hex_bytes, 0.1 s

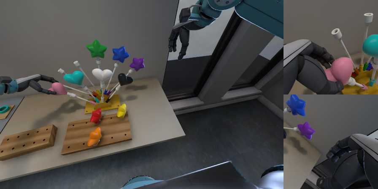R 136 203 405, 0 100 1, -23 -1 97, 49, tips 15 15 124, 24 79 125, 6 79 125. L -448 394 398, 64 76 12, 19 0 -98, 38, tips 14 -19 124, 24 -71 125, 7 -72 125. Base. Head -13 48. Camera 625, 0 74 67, 100 0 0

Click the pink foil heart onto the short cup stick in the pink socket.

8008008008008008007BA8008008008008008008008008008008008008008008007CD8068278008007D78008007D1800800800800800800
